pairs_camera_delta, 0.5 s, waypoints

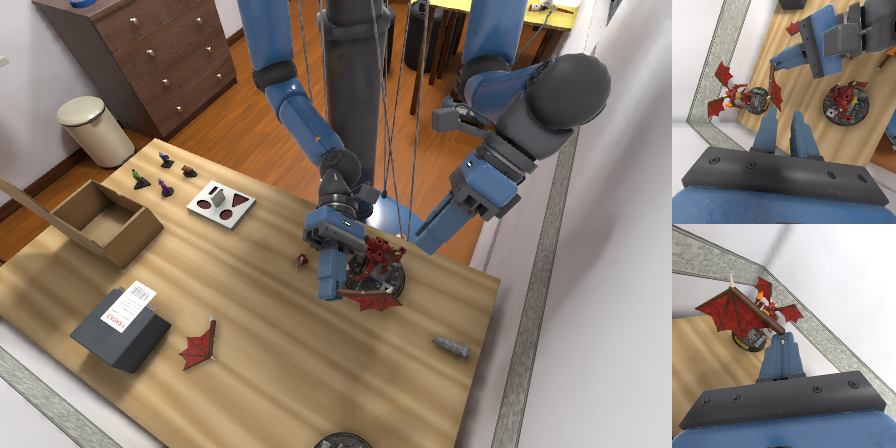R -8 102 496, -7 89 -44, -71 -36 -61, 5. L 126 19 453, -54 72 44, 23 -38 90, 22. Base. Camera 687, -4 -56 -83

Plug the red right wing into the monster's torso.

R: position x=+4 y=-7 z=-5 rotation rx=-1.5 ry=-6.7 rz=-0.9 grip=-5 | L: position x=-58 y=+45 z=-6 rotation rx=+27.9 ry=-10.8 rz=-1.8 | base forward=-1 left=+0 turn_left=+0.0
